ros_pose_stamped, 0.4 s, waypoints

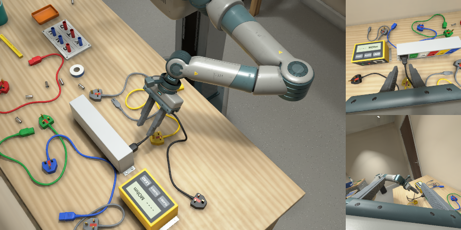R 369 100 1289, 12 98 -16, 88 -18 -44, 128. L 471 439 943, 52 3 -85, 8 -100 1, 39. Camera 853 1089 2156, -33 -44 -83, -81 59 1
right_pose: {position: {x: 0.3692, y: 0.1001, z: 1.2895}, orientation: {x: -0.672, y: -0.362, z: -0.374, w: 0.527}}
right_gripper: {position: 0.1280}
left_pose: {position: {x: 0.4709, y: 0.4390, z: 0.9426}, orientation: {x: -0.961, y: -0.040, z: -0.272, w: 0.004}}
left_gripper: {position: 0.0390}

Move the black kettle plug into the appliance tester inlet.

right_pose: {position: {x: 0.3690, y: 0.1002, z: 1.2895}, orientation: {x: -0.671, y: -0.362, z: -0.374, w: 0.528}}
left_pose: {position: {x: 0.4745, y: 0.4326, z: 0.9237}, orientation: {x: -0.965, y: -0.025, z: -0.260, w: 0.005}}
